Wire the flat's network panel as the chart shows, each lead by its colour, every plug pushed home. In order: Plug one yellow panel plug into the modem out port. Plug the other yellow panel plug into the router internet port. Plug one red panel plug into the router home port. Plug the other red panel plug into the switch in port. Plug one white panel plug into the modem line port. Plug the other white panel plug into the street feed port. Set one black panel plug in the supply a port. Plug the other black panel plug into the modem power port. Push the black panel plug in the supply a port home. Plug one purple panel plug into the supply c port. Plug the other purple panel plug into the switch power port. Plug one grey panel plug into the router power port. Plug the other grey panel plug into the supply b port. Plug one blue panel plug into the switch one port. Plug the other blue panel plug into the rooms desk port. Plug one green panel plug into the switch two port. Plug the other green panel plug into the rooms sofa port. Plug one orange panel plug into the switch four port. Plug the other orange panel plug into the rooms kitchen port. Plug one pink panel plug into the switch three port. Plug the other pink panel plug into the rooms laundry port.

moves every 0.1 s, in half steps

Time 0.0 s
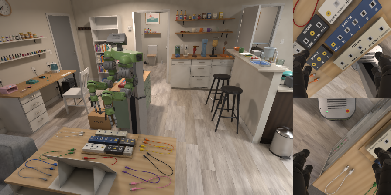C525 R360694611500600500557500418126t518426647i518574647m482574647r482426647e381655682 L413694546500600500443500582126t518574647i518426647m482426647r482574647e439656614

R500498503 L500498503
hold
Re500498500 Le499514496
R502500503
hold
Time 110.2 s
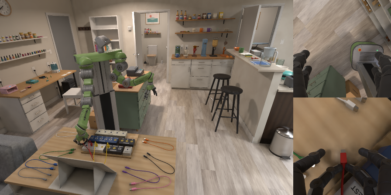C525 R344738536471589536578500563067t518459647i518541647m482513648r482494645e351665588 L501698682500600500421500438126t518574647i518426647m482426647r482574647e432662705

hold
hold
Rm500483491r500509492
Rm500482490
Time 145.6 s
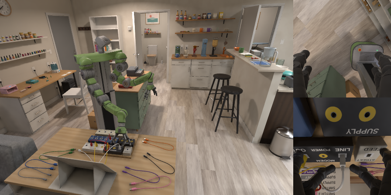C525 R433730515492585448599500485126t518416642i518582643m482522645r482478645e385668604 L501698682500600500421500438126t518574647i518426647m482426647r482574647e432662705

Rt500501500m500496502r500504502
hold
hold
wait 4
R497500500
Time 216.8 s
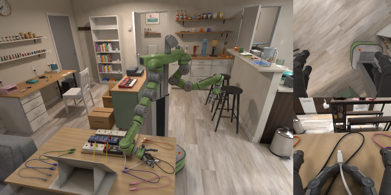C525 R503742484589541480478499402126t518417642i518582643m482506646r482488647e479670549 L670696638500600500422500438126t518574647i518426647m482426647r482574647e602661660

hold
Rm500490492r500518490
hold
Rm500489492
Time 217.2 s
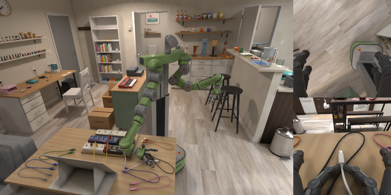C525 R503742485589541480478500402126t518416642i518582643m482509644r482490645e480670549 L670696638500600500422500438126t518574647i518426647m482426647r482574647e602661660

Rm500486493r500515492
hold
hold
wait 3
R500482503
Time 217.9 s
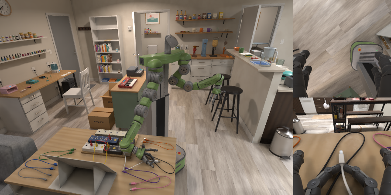C525 R503742485589541480478500402126t518416642i518582643m482509644r482490645e480670550 L670696638500600500422500438126t518574647i518426647m482426647r482574647e602661660

R498462501498500501500
R500436503491498509500e536524553
R502412506483496517500
R501390512472492530500
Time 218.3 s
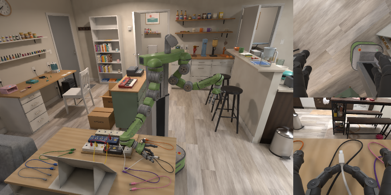C525 R503728485585547478480490402126t518417642i518582643m482508644r482490645e486674559 L670696637500600500422500438126t518574647i518426647m482426647r482574647e602661660

R497374512465490537500
R488370511461490545500
R481376511459490549500
R472388513461490552500
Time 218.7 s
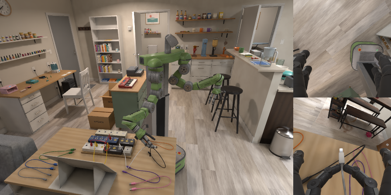C525 R499703487568566467495460409126t518417642i518582643m482508644r482490645e494674572 L670696638500600500422500438126t518574647i518426647m482426647r482574647e602661660

R466402514464488553500
R458418517466488556500
R451434521470488558500
R443450524474486560500
